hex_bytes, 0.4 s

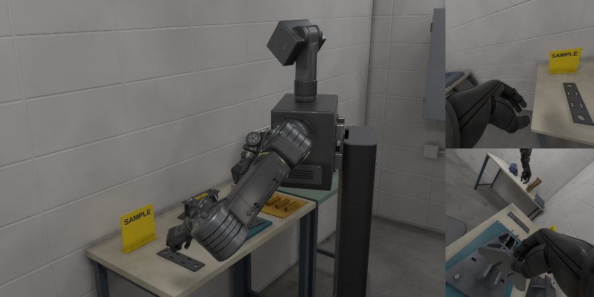R 61 697 1742, -4 100 -2, -66 -4 -75, 1, tips 12 30 104, 20 45 105, 5 44 106, -9 36 47, -18 35 43. L -146 680 1221, 5 89 44, 100 -1 -10, 14, tips 13 -26 104, 20 -52 105, 5 -52 105, -9 -33 56, -18 -33 50. Base. Camera 870, -1 29 96, 100 3 0

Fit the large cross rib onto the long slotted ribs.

80284890D7F77F575BFFF800800800800800800800800800800800800800800800800800800800800800D30800800800800800800800800800800800800800800800800800800
